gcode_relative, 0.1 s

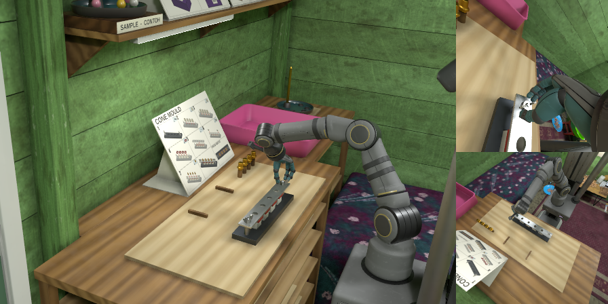R 468 -201 90, -1 1 -100, -47 -88 0, 27, tips 12 20 105, 18 59 105, 5 60 105. Base. Camera 0 1325 854, 38 -84 -39, -90 -43 5

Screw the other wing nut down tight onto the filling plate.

G91 G1 X-0.6 Y0.0 Z2.7 A0.1 B0.1 C1.2 S30.8
M100 (thumb) -1.7 0.6 0.1
M100 (middle) -1.2 1.2 0.1
